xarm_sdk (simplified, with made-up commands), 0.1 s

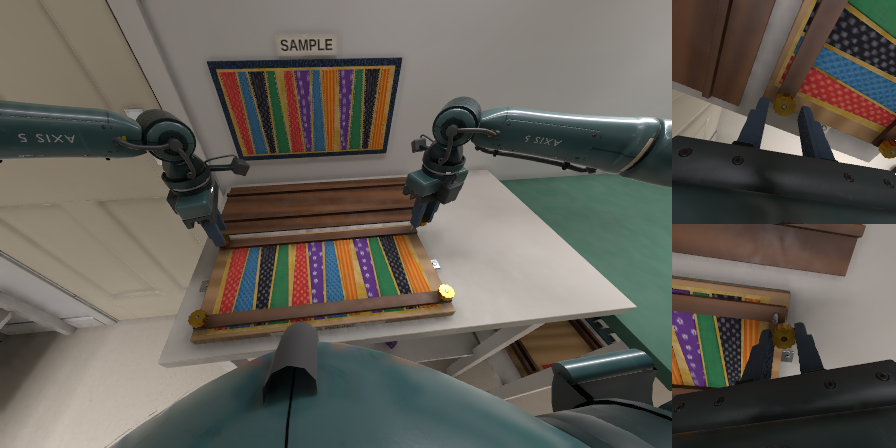R 442 -251 70, -1 -1 -100, 32 -95 0, 25. L 464 188 65, 0 0 -100, -98 -18 0, 35. Base. Head -8 45. Camera 111 -11 414, 70 -10 -71, -14 -99 0
right.set_servo_cartesian([441.8, -251.1, 70.1, 179.8, 0.5, 18.6])
right.set_gripper_position(195)
left.set_servo_cartesian([464.5, 188.3, 65.4, -179.8, -0.3, -79.7])
left.set_gripper_position(270)
base.move(0.0, 0.0, 0.0)
head.move(-8.0, 44.9)

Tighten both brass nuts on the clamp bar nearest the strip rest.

right.set_servo_cartesian([450.6, -240.3, 69.8, 180.1, -0.2, 20.6])
right.set_gripper_position(166)
left.set_servo_cartesian([464.5, 188.2, 65.6, -179.8, -0.3, -79.7])
base.move(0.0, -0.1, 0.0)
